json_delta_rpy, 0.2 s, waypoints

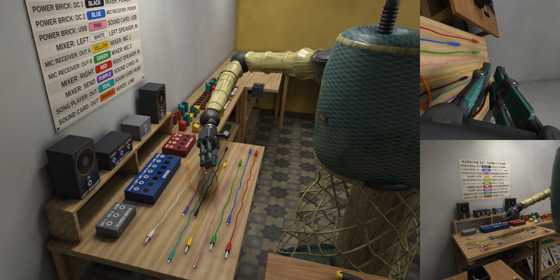R 588 -56 157, 17 93 -33, 59 18 79, 10. Base. Camera 741 909 762, -14 -87 -46, -99 15 2

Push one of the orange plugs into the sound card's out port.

{"arm": {"position": {"x": 2.2, "y": -50.9, "z": 0.0}, "rotation": {"roll": -9.2, "pitch": -4.2, "yaw": 2.3}, "grip": 0.00}, "base": {"forward": 0.1, "left": 0.0, "turn_left": 0.0}}
